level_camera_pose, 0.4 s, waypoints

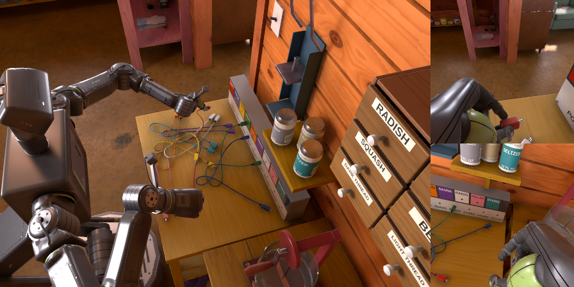R -64 872 485, -2 93 38, 100 0 5, 12, tips 15 28 124, 15 66 125, 7 44 74, -10 40 66, -22 40 59. L -36 1073 1058, 53 81 25, 42 0 -91, 3, tips 15 -35 124, 16 -61 125, 7 -45 63, -10 -42 56, -22 -42 51. Base. Camera 1125, 1 78 62, 100 -1 0
R484718371498593538600500505012t500500500i500500500m500500500r500500500l500500500 L491768515553581525542500409003t500500500i500500500m500500500r500500500l500500500 B500500500

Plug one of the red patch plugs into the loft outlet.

R484718371498592538600500505012t499500500m500500499 L494761517558580513538487408000t504473488i505527488r499499500l501500501
